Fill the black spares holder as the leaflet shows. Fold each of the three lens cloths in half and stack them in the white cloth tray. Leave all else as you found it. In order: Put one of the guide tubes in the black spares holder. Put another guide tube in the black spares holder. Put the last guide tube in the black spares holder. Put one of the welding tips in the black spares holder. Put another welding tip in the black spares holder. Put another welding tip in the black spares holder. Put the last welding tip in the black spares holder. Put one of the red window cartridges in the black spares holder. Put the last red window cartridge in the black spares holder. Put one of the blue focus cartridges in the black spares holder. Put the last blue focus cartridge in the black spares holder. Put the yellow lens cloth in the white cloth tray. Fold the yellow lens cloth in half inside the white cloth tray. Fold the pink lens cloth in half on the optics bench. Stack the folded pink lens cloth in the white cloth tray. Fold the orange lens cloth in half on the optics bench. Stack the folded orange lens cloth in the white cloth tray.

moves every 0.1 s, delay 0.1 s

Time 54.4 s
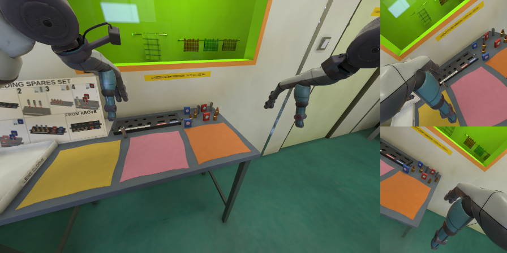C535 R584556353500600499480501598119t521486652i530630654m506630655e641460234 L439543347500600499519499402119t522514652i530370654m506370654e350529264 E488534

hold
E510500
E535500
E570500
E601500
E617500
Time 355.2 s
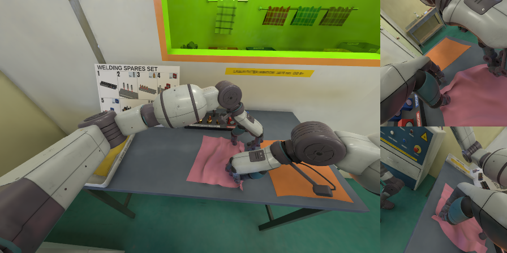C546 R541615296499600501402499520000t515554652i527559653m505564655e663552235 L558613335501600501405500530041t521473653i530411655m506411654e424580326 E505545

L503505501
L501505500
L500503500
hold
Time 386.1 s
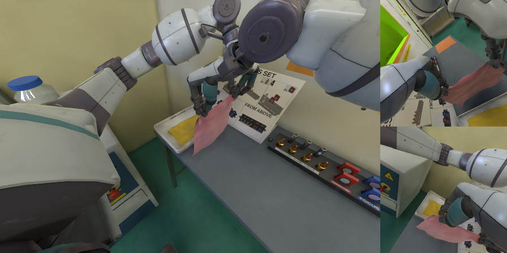C546 R507563331501600501435500576000t521546654i530563655m505560655e616516243 L542562359500600500435500576000t521454654i530436655m505437656e426553373 E548545

hold
hold
hold
hold
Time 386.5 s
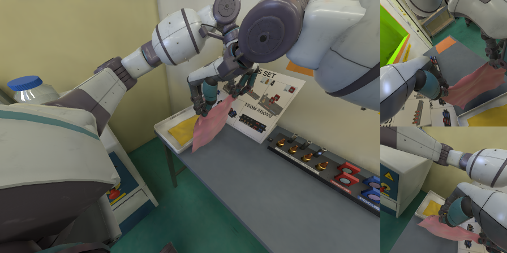C546 R507563331501600501435500576000t521546654i530563655m505560655e616516243 L542562359500600500435500576000t521454654i530436655m505437656e426553373 E548545

hold
hold
hold
hold
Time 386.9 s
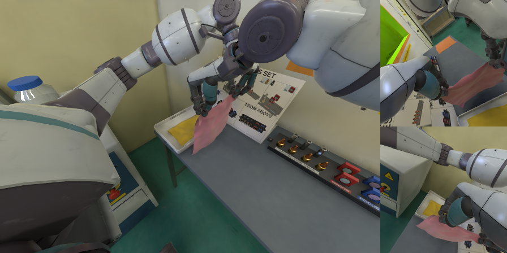C546 R507563331501600501435500576000t521546654i530563655m505560655e616516243 L542562359500600500435500576000t521454654i530436655m505437656e426553373 E548545

hold
hold
hold
hold
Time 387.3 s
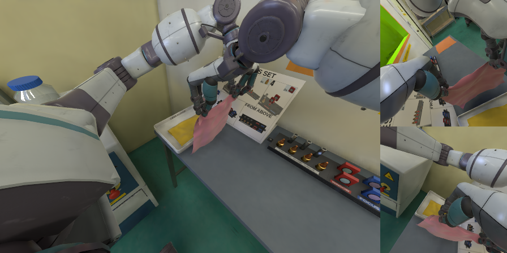C546 R507563331501600501435500576000t521546654i530563655m505560655e616516243 L542562359500600500435500576000t521454654i530436655m505437656e426553373 E548545

hold
hold
hold
hold
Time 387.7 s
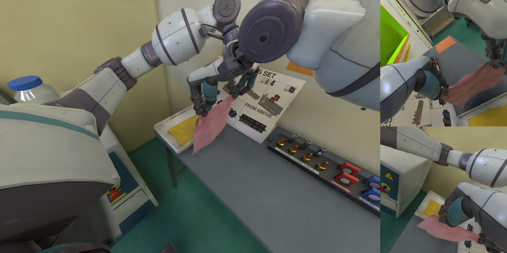C546 R507563331501600501435500576000t521546654i530563655m505560655e616516243 L542562359500600500435500576000t521454654i530436655m505437656e426553373 E548545

hold
hold
R498500502 L498500502
R497499504 L497500504
R494499507 L494500507
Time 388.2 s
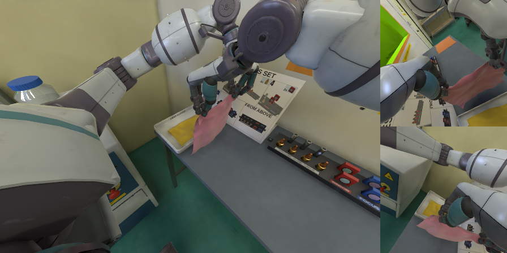C546 R506563332501600501435500576000t521546654i530563655m505560655e615516244 L541562359500600500435500576000t521454654i530436655m505437656e426553373 E548545

R492499509 L492500509
R489500512 L489500512
R487501515e488497515 L487500515
R485503517e486497517 L485502517
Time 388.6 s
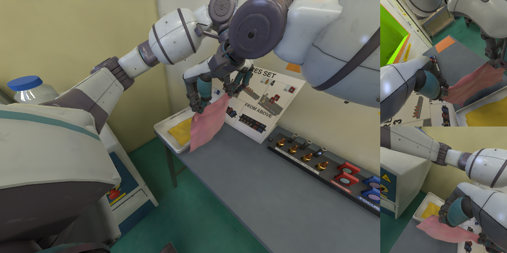C546 R503563336501600501435500576000t521546654i530563655m505560655e613516247 L538562363500600500435500576000t521454654i530436655m505437656e423553373 E548545

R484505517e486499517 L485505517
R485507517e487505517 L485508517
R486509516e487504516 L486509516
R487511516500500501500e487505516 L486511516
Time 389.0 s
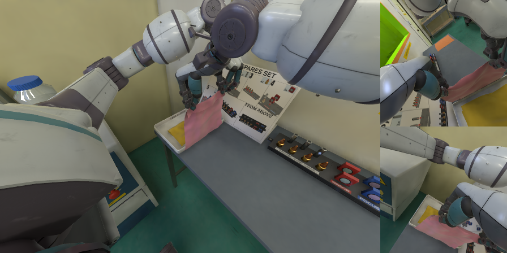C546 R497565343501600500435500576000t521546654i530563655m505560655e607515254 L532564370501600500435501576000t521454654i530436655m505437656e418552372 E548545

R487511516 L486511516
R487512516 L486511516
R486511516 L486511515
R486512515 L486513515501500501500
